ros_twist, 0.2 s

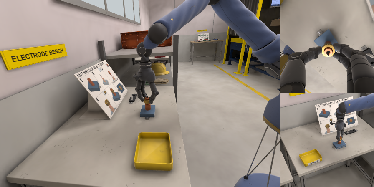R 839 -115 91, 0 0 -100, 70 -72 0, 30, tips 0 -26 176, 15 26 177, -15 27 178. Base. Camera 813 608 425, 8 -92 -38, -100 -6 -8

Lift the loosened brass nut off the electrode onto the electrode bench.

twist: {linear: {x: 0.000, y: 0.000, z: 0.000}, angular: {x: 0.00, y: 0.00, z: 0.00}}
gripper: {position: 0.015}
thumb: {thumb_x: 0.000, thumb_y: -0.019, thumb_z: 0.010}
index: {index_x: 0.000, index_y: 0.009, index_z: 0.003}
middle: {middle_x: 0.000, middle_y: 0.009, middle_z: 0.007}
cmd_vel: {linear: {x: 0.000, y: 0.000}, angular: {z: 0.00}}
